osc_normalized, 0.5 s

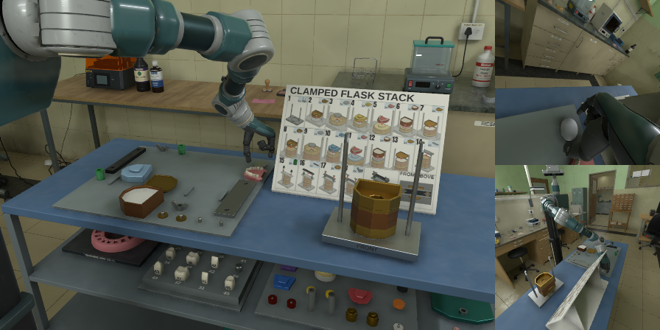R 674 -247 893, 0 0 -100, 70 -71 0, 39, tips 15 10 125, 15 84 125, 6 43 74, -10 40 66, -22 39 59. Base. Camera -450 -585 1397, 86 29 -41, 31 -95 -2

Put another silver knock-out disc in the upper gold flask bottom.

[0.005, 0.004, -0.140, 0.000, 0.000, 0.000, 0.19, 0.000, 0.000, 0.000, 0.000, 0.000, 0.000, 0.000, 0.000, 0.000, 0.000, 0.000, 0.000, 0.000, 0.000, 0.000, 0.000, 0.000, 0.000]
